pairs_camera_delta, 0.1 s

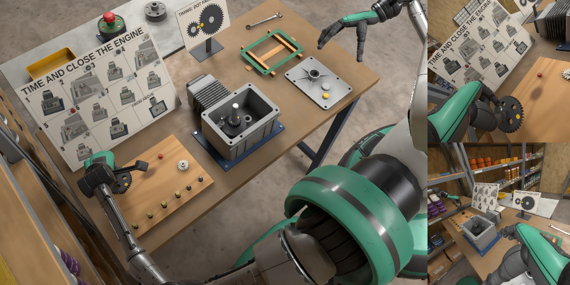R 371 -267 1079, -31 90 29, -90 -38 22, 96, tips 15 -12 123, 21 106 124, 4 106 125, -13 107 122, -28 104 102. L -278 93 1023, -1 50 86, 33 82 -47, 2, tips 15 -35 124, 16 -58 126, 6 -45 63, -10 -43 56, -22 -42 51. Base. Camera 1926, 0 -50 -87

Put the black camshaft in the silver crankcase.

R: position x=+1 y=+0 z=+0 thumb thumb_x=+0 thumb_y=+0 thumb_z=+0 index index_x=+0 index_y=+0 index_z=+0 middle middle_x=+0 middle_y=+0 middle_z=+0 ring ring_x=+0 ring_y=+0 ring_z=+0 | L: position x=+0 y=+2 z=+2 grip=-2 thumb thumb_x=+2 thumb_y=-19 thumb_z=-7 index index_x=+3 index_y=+18 index_z=-7 middle middle_x=+0 middle_y=+0 middle_z=+0 ring ring_x=+0 ring_y=+0 ring_z=+0 little little_x=+0 little_y=+0 little_z=+0 | base forward=+0 left=+0 turn_left=+0.0
